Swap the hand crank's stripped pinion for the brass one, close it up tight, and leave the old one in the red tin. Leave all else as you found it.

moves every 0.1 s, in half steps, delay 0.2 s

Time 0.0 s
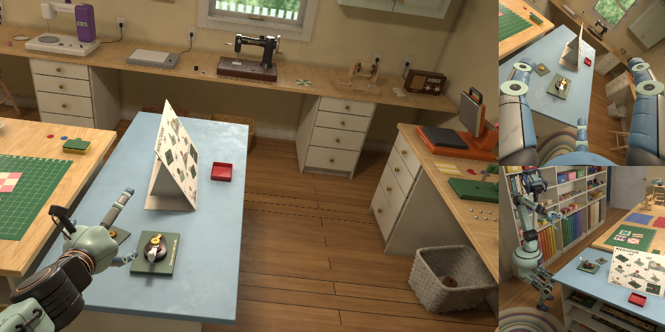C534 R446642395505528596600490498142t500418647i571541647m429541647e424619251

hold
R500496500
R500486500e502488499
R500474500e504472499
R500462500e506462498
R500452500e506460498
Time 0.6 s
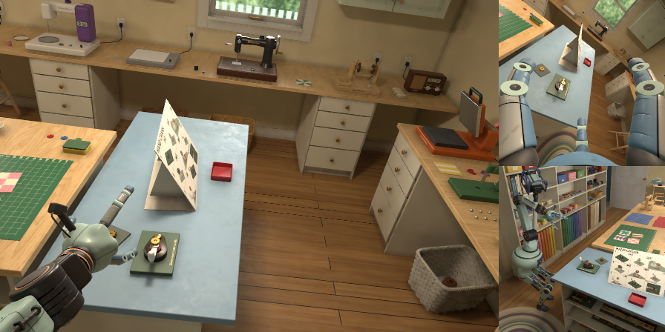C534 R446639395505528596599490498142t500418647i571541647m429541647e424616250

R500450500e504460499
R498452501e504460499
R498454501e504460499
R500458500e502462499
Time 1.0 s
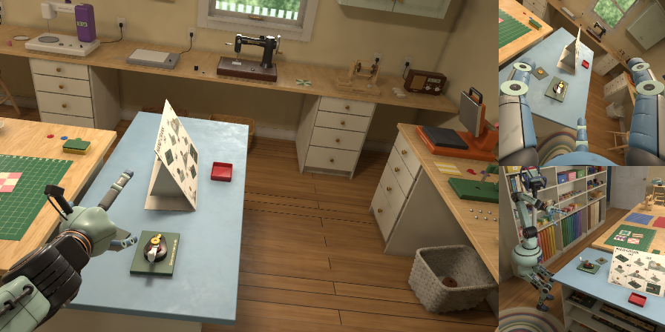C534 R446628395505528596599490498142t500418647i571541647m429541647e425607250

R500458500e502462499
R500460500e503462500
R498462501e503462500
R500460500e503460500
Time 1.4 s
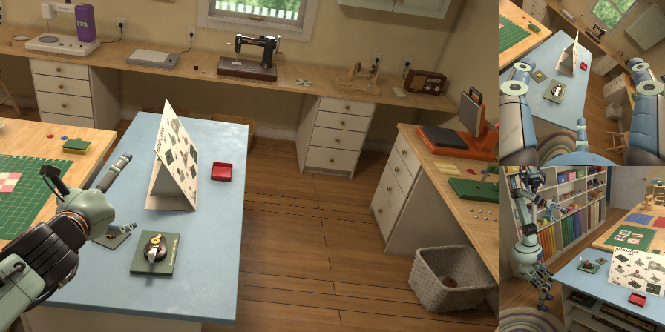C534 R446619395505528596599490498142t500418647i571541647m429541647e426599250

R500458500e502458499
R500456500e502458499
R500460503e503460500
R500464500e503462500
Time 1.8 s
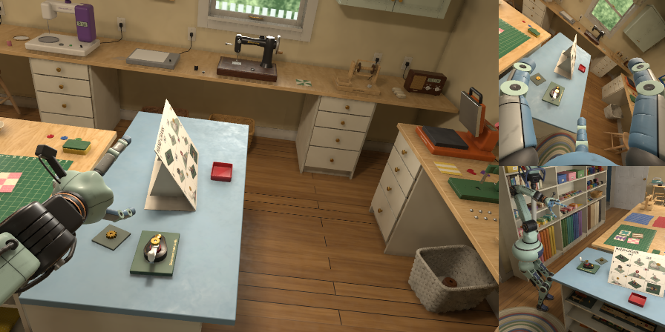C534 R446609395505528596599490498142t500418647i571541647m429541647e426590250

R500470500e504462499
R500482500e504468499
R501498502
hold
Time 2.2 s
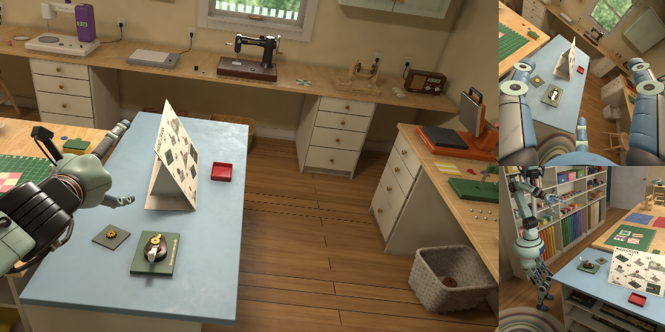C534 R446603395505528596600490498142t500418647i571541647m429541647e427583250

hold
hold
hold
hold
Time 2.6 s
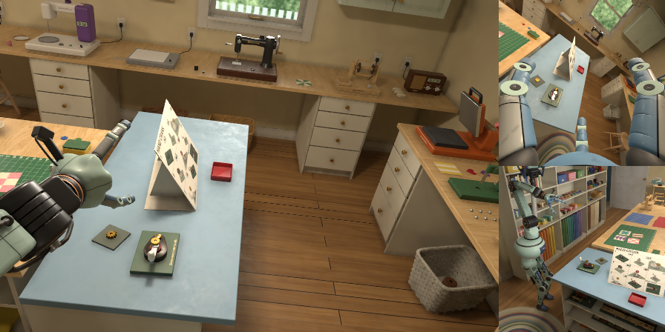C534 R446604395505528596600490498142t500418647i571541647m429541647e427582250

B500499501
B500496502
B499493503
B499491503
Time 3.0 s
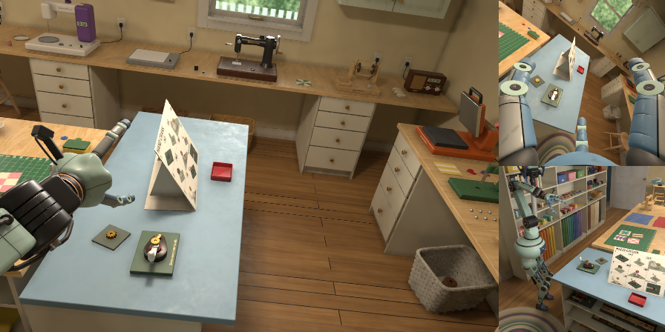C534 R446604395505528596599490498142t500418647i571541647m429541647e428582250

B499489504
B499486506
B499484507
B498482508
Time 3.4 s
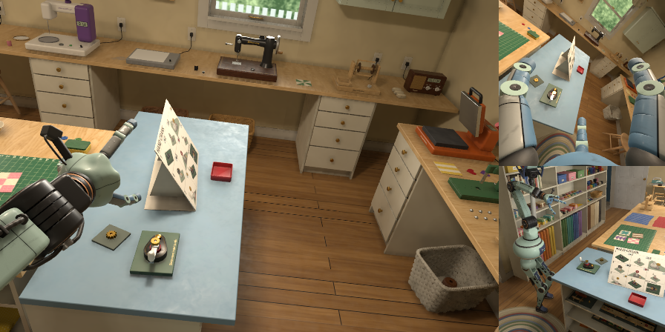C534 R449604396503528596600490499142t500418647i571541647m429541647e433582251

B498479509
B498477510
B498475511
B497473512
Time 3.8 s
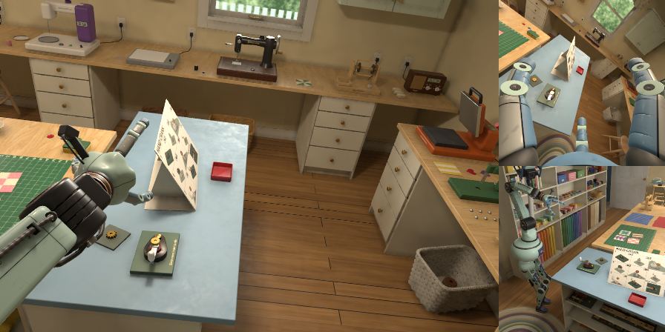C534 R455603399501528596599490502142t500418647i571541647m429541647e443582253

B497471512
B497469513
R500500500 B498468514
B497466515
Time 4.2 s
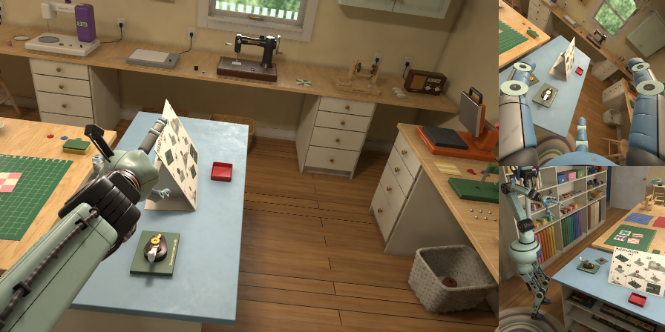C534 R464603402497528596599490506142t500418647i571541647m429541647e457582256

B497465515
B497464515
B497462516
B497462516
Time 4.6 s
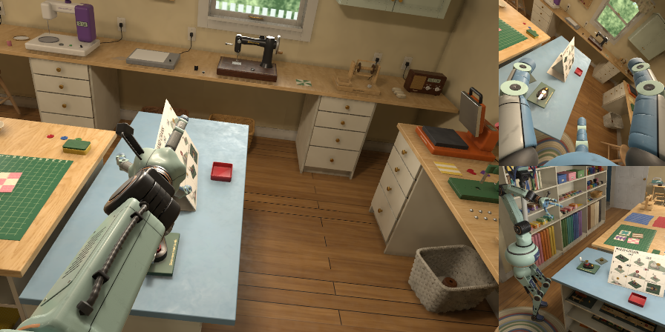C534 R474604406493528596599490510142t500418647i571541647m429541647e473582260

B497461517
B497461517
B496459518
B496460517
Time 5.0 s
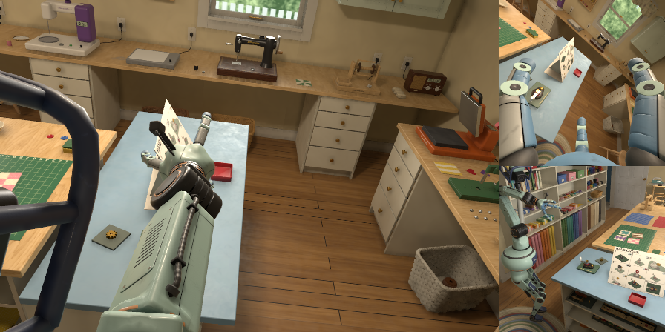C534 R484604412488528595598490515142t500418647i571541647m429541647e492582266

B497460517
B497459518
B497459518
B496460517
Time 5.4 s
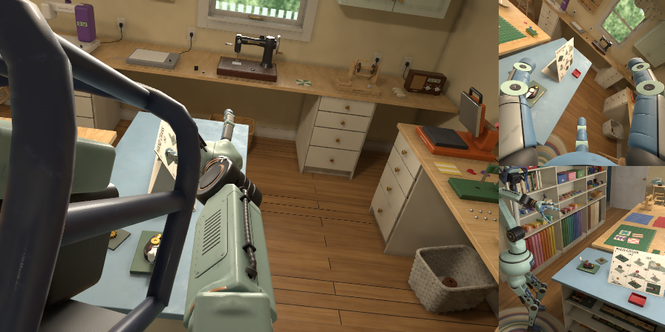C534 R495604418483528594597490520142t500418647i571541647m429541647e510582273

B496461516
B497462516
B497463516
B497463516
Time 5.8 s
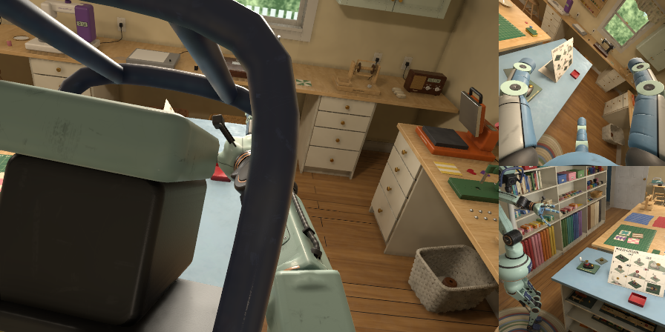C534 R506603425478528593596490525142t500418647i571541647m429541647e528582280

B497464516
B497466515
B497467514
B497468513
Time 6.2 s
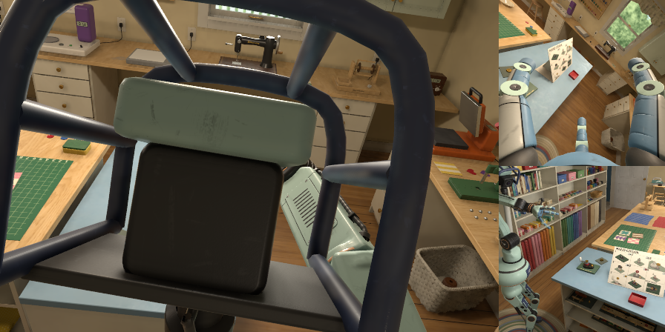C534 R515604432474528592595490530142t500418647i571541647m429541647e544582288

B497470513
B498472512
B498474511
B498476510
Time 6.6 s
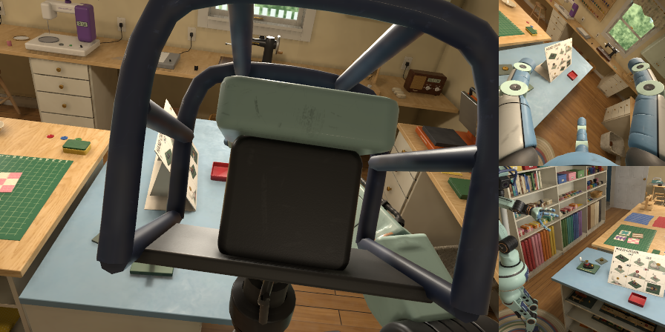C534 R523604437470528591594490534142t500418647i571541647m429541647e557582295

B498479510
B498481509
B498483507
B499484506
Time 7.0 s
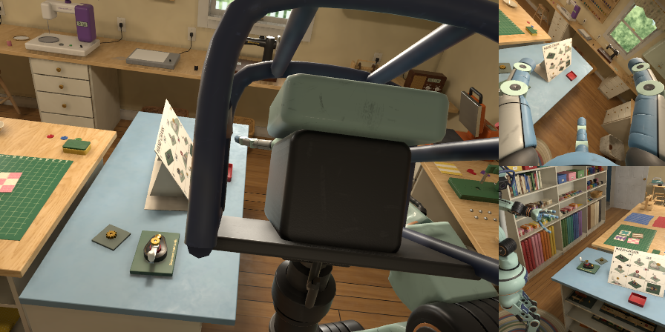C534 R528604442468528590593490536142t500418647i571541647m429541647e567582300

B499487506
B499490505
B499493503
B499495502
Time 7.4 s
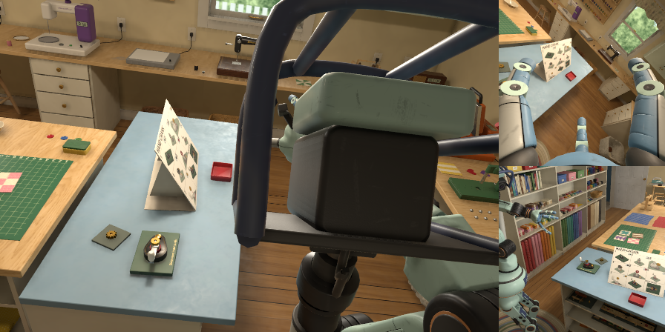C534 R531604445466528590592490538142t500418647i571541647m429541647e572582304

B500497501
hold
B502497502
B503494505
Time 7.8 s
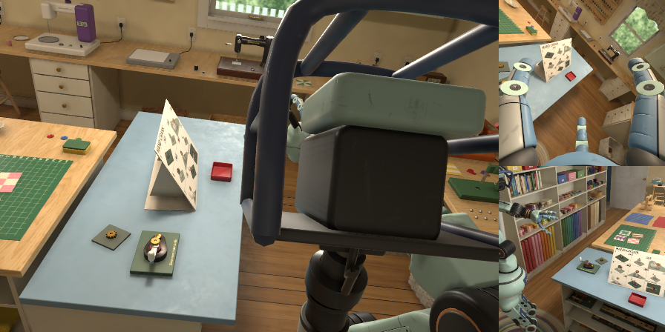C534 R532604445466528590592490538142t500418647i571541647m429541647e573582305

B504490508
B506487510
B508484513
B509481515
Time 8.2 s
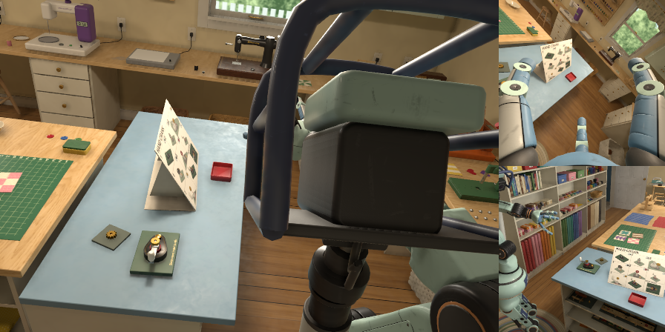C534 R532603448464528589591490540142t500418647i571541647m429541647e576582309

B510479517
B512476519
B513474521
B514472522
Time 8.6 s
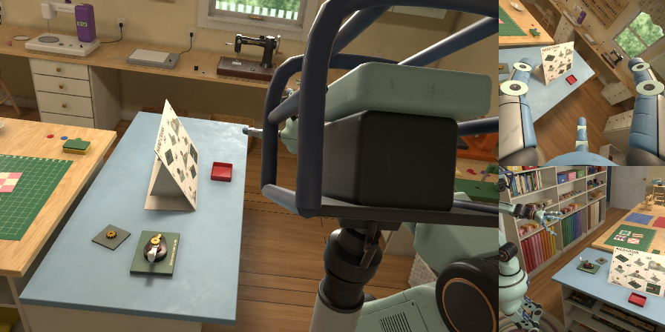C534 R530603456459528587589490545142t500418647i571541647m429541647e582582319

B516469525
B517467526
B517466527
B518465529
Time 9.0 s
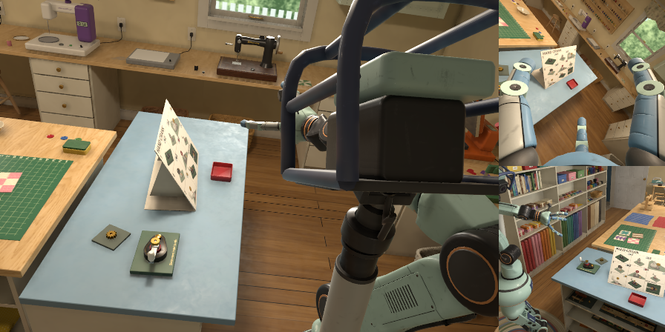C534 R528603467453528584586490551142t500418647i571541647m429541647e590582334

B519464530
B519462530
B519462530
B520461532
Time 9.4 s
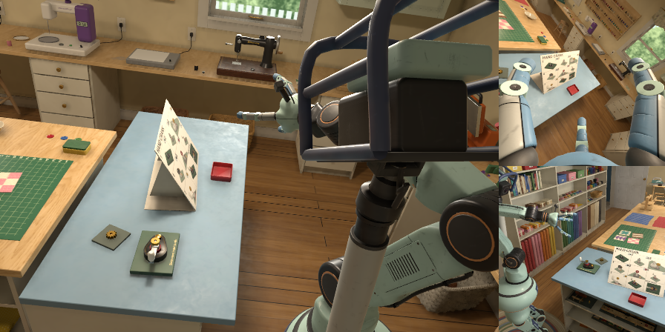C534 R524604480446528579581490558142t500418647i571541647m429541647e597582353

B520461532
B520461531
B519462530
B519462531
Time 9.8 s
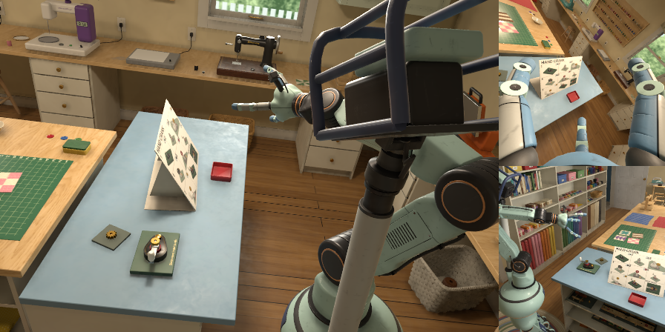C534 R519604493439528574575490566142t500418647i571541647m429541647e604582374

B519463530
B519463530
B518464528
B517466527
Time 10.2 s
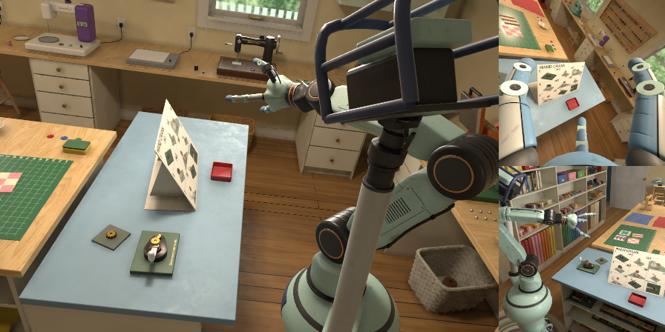C534 R513604506432528568568490572142t500418647i571541647m429541647e608582394

B516468526
B515470525
B514472522
B513474520
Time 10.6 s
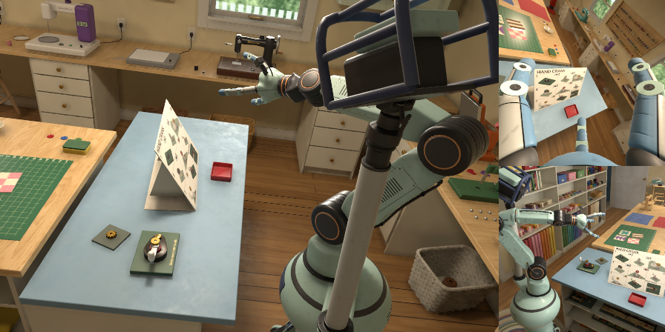C534 R507604516427528562562490577142t500418647i571541647m429541647e611582412

B512477519
B510479517
B509482514
B507485512
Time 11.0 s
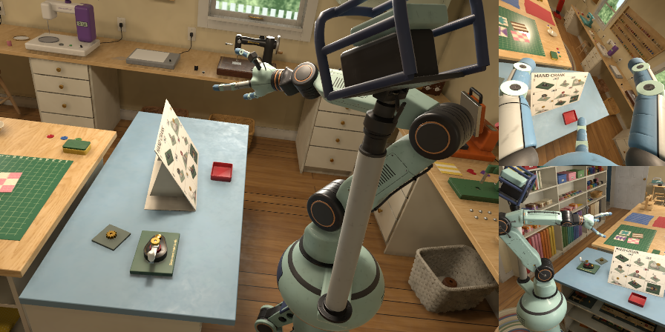C534 R502604523424528558558490581142t500418647i571541647m429541647e611582426

B506489510
B504491507
B503494504
hold
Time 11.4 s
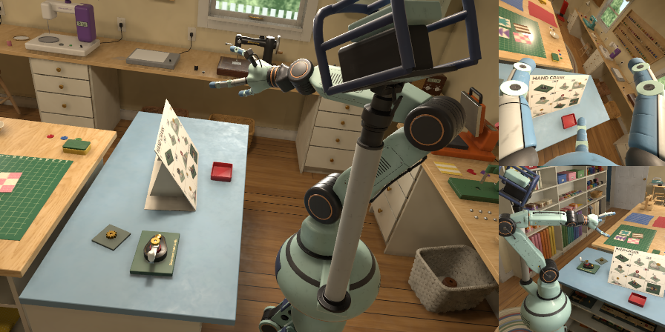C534 R499604527422528556555490583142t500418647i571541647m429541647e611582433

hold
hold
hold
hold
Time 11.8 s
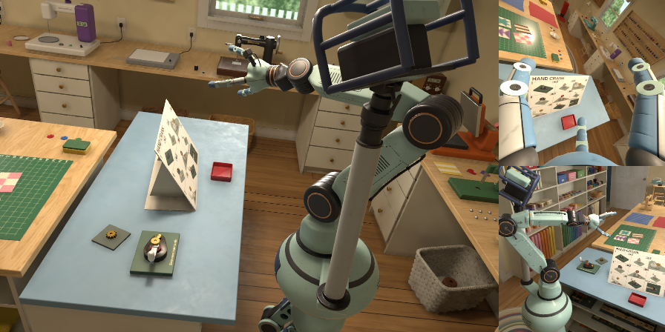C534 R498603527422528555555490583142t500418647i571541647m429541647e611582433

hold
hold
hold
hold
hold
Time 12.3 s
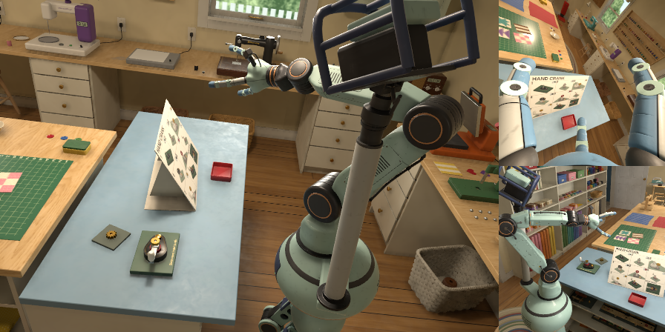C534 R499603527422528555555490583142t500418647i571541647m429541647e611582433

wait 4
R497506497500500497500t500503500i497498500m503498500
R494514492501498492500t500512500i490494500m510494500
R490524485503496488500i490494500m510494500
R487530480503496485500t500510499i491495499m509495499
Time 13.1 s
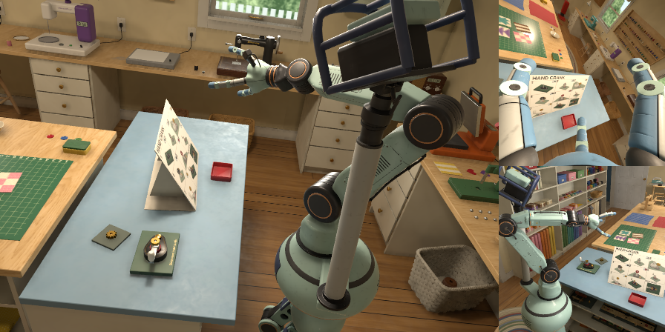C534 R498605526422530555554488583138t500423647i567538647m433538647e612582435

R482538474502496480500t500507499i491495499m509495499
R477542472502494478500t500506500i490495500m510495500
R477544472504492476500t500505500i489494500m511494500
R472560461505490468500t500506500i489494500m511494500
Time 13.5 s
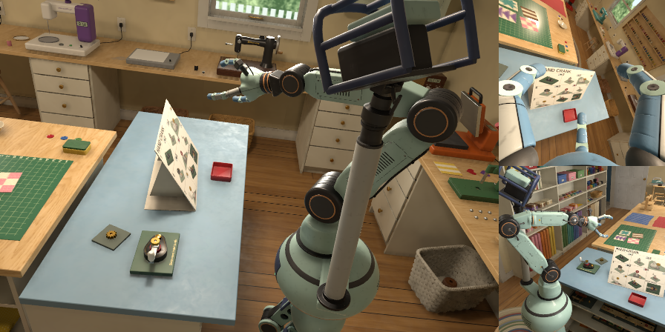C534 R494613521425540553549480585111t500435646i554531646m446531646e615580443

R463574450506486459500t500507500i490494500m510494500
R457580447506482457500t500508500i490494500m510494500
R457584447505480458500t500509500i490494500m510494500
R458586444503478459500t500509500i490494500m510494500
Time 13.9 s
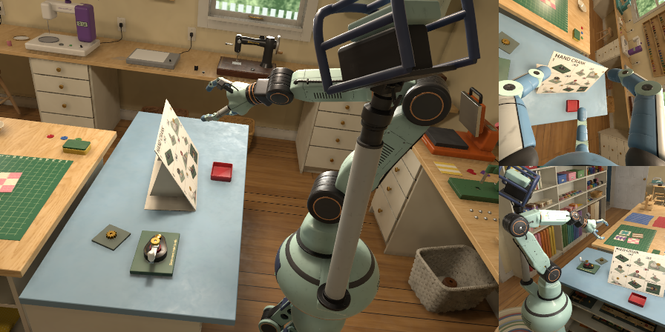C534 R487628511433557548532465588087t500443646i542524647m458524647e611576458

R459584443500476459500t500509500i490494500m510494500
R459584446499474460500t500512500i490494500m510494500
R458584444499472460500t500512500i496497500m504497500
R459584446497472461500t500512500i496497500m504497500
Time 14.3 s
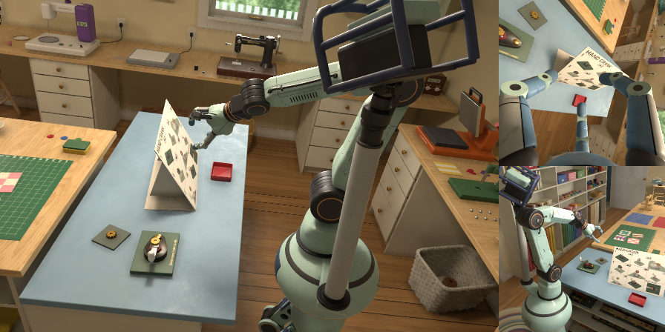C534 R478647499447575538505457590061t500455646i530517647m470517647e593571466

R459586446496472463500t500512500i497498500m503498500
R457584447492470465500t500506499i489494497m511494497
R456584445491468466500t500503500i498499500m502499500
R457586447491468466500t500509497i490494496m510494496
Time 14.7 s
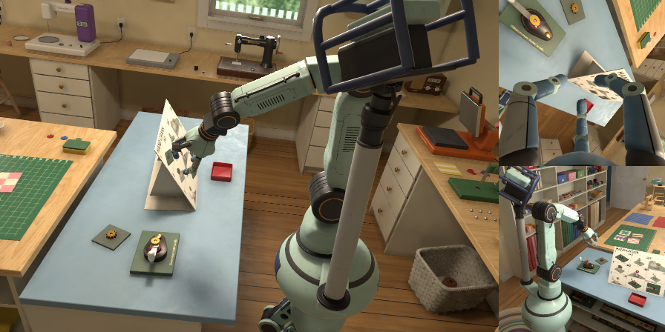C534 R470666487463589527474463589042t500469646i525514646m475514646e570571469

R459586446489468468500t500519493i480489490m520489490
R457586447488466469500t500500501i504502501m496502501
R457584447486466470500i510506504m490506504
R459582448486468473500
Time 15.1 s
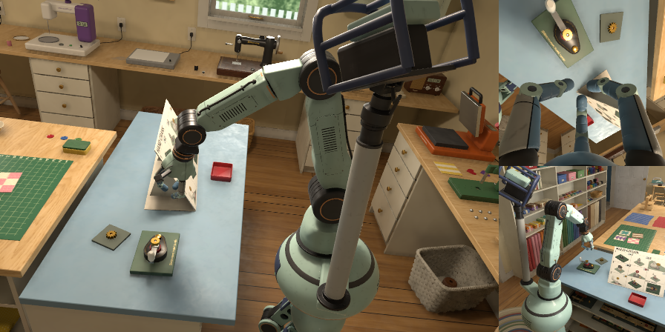C534 R461685475482597513446479581013t500481642i511506641m489506641e545577468

R464574455486470476500
R475554466487478484500
R484532480491488492500
R494512492495494497500
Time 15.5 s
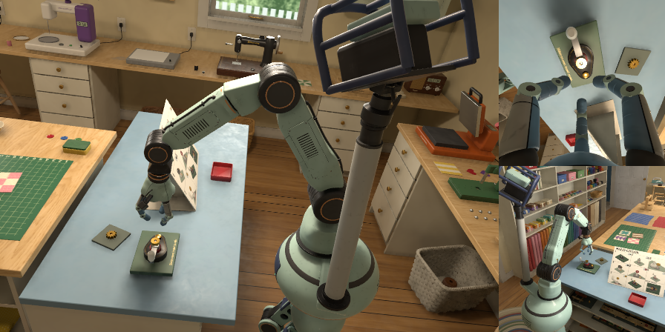C534 R453701465498600502428498569041t500471647i525514646m475514646e526588467

R499504498499498498500
R500500500
hold
hold
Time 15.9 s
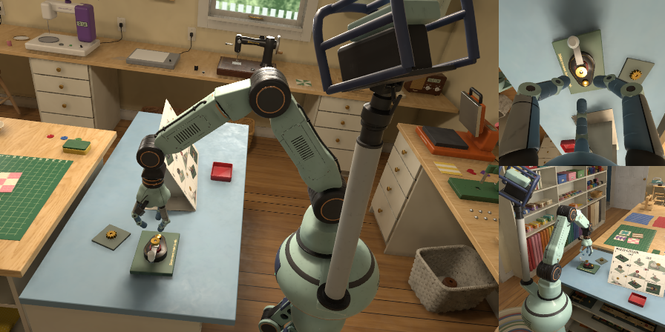C534 R453702464500600500426500567041t500471647i525514646m475514646e523590467

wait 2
R500504500500488500500t500504499i496498499m504498499
R500510500500476500500t500513496i485491494m515491494
R501518502500460500500t500506498i493496498m507496498
R501522502500446500500t500514495i483490492m517490492
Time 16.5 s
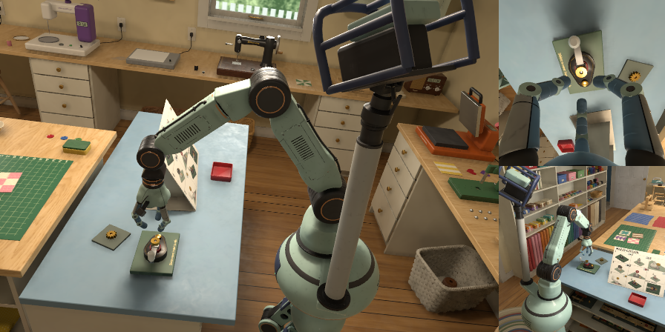C534 R453703464500600500420500561032t500476646i521512645m479512645e523590467

R501528502498434501500t500494502i507504503m493504503
R503534500498432501500t500493503
R503552500500446500500
R501564502501468502500
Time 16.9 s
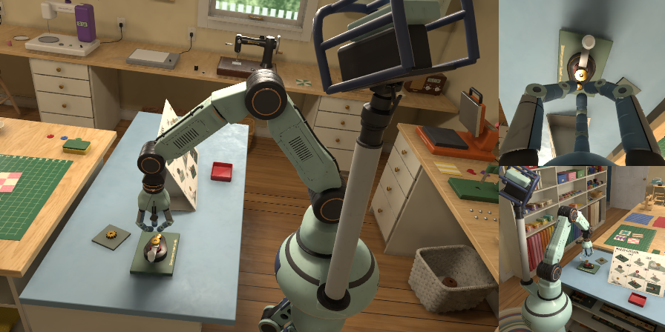C534 R453709464500600499402500519025t500478645i517510644m483510644e520592467

R500552500501486502500
R500532500
hold
R503504500
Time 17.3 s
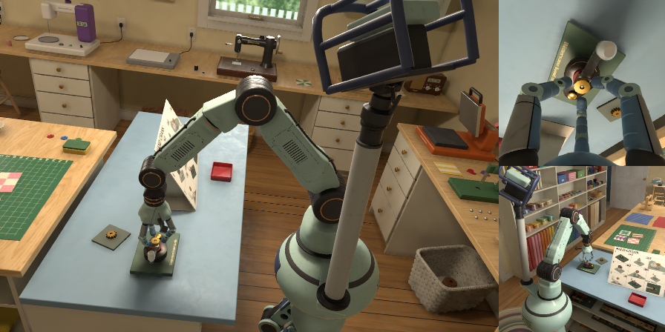C534 R453720465500600500400500504035t500474647i522513646m478512646e515597467

hold
R500500500
hold
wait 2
R499500498500498500500t500505500i497498501m503498501
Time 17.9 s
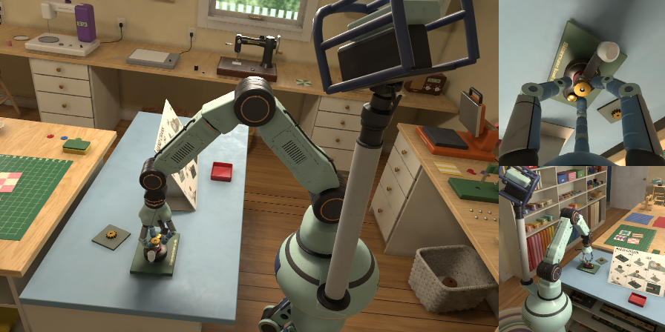C534 R453720465499600500400499504035t500474647i522513646m478513646e515597467

hold
Rt500505500i496498500m504498500
Rt500505500i495497500m505497500
Rt500501500i495497500m505497500
Ri498499500m502499500
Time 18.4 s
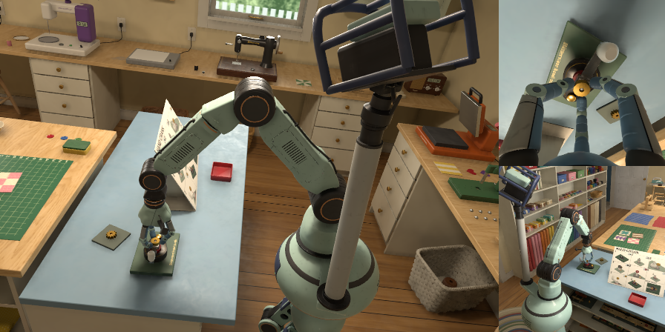C534 R453720464499600500400499503027t500479647i519511647m481511647e515597467

Rt500507497i492496496m508496496
R500502500500498500500t500514494i485492491m515492491
R500502500500492500500t500518491i480488487m521488487
R500500500500484500500m520489488
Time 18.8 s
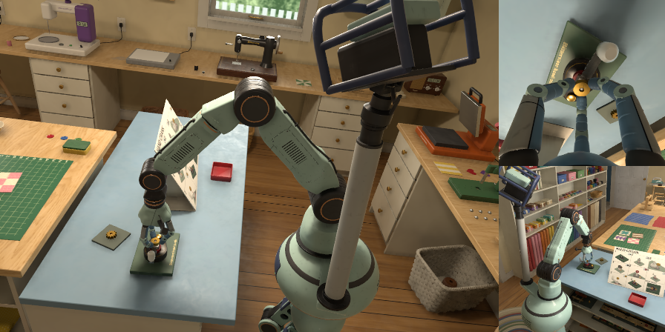C534 R453720464499600500400499503023t500480647i517510647m483509647e515597467

R500500500500470500500
R498498501500456500500i482487489
R498498501499442498500m521492489
R500500500499428498500
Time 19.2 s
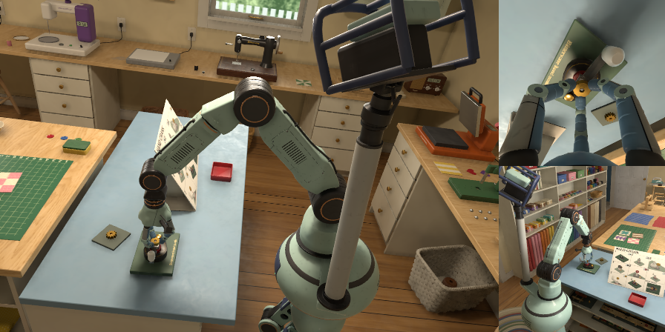C534 R453721464500600500402500482022t500481646i515511646m482507646e515597467

R500500500498412501500t500516493i484484489m522494489
R499498498498398501500i486481489m523496489
R499498498500390500500i489478489m524500489
R500498497500388500500i490474488m523504490
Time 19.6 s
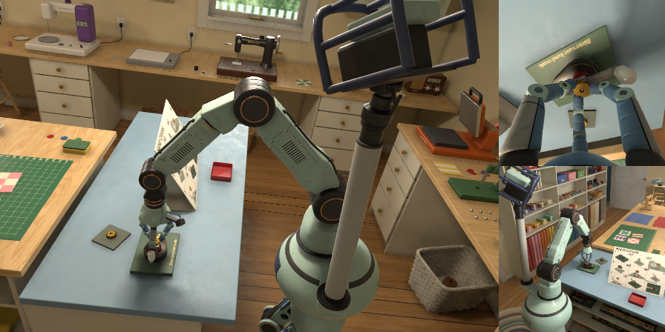C534 R453721465500600499431499427021t500482646i511516645m483501645e515597467

R500498497500386500500t500515492i492472488m522507491
R503498497500388500500
R506500498500388500500
R508500501499388498500m517500492
